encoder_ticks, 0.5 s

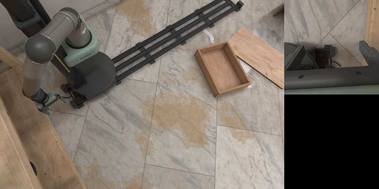R joints 118 54 -37 120 83 42 46, -310 -260 507, 7 -22 -97, -99 -9 -5, 110. Torso joints 272. Base. Camera -39 -781 1586, 20 25 -95, 83 -56 3
3393,2658,1623,3417,2987,2526,2574,110,272,0,0,2048

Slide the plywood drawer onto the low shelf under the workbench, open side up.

3392,2657,1623,3418,2988,2526,2574,110,272,30,0,2038
